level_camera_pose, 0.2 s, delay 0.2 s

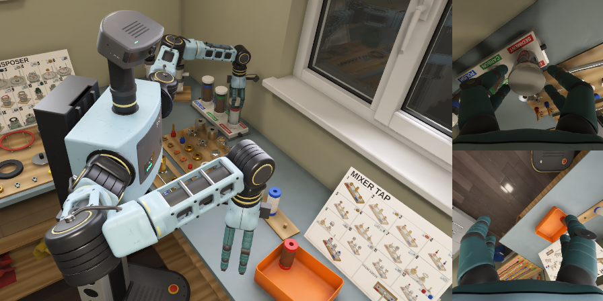R 78 659 511, 0 100 0, 17 0 98, 112, tips 19 -66 131, 19 66 131, -19 66 131, -19 -66 131. L 116 890 1464, 0 100 0, 10 0 -99, 60, tips 19 38 131, 19 -38 131, -19 -38 131, -19 38 131. Base. Camera 1061, 5 63 78, 100 -8 0
R520665378500600500517500598112t500500500i500500500m500500500r500500500 L529722616500600500510500401060t500500500i500500500m500500500r500500500 B500500500

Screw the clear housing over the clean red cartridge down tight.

L529722616500600500571500430041t500488500i500512500m500512500r500488500
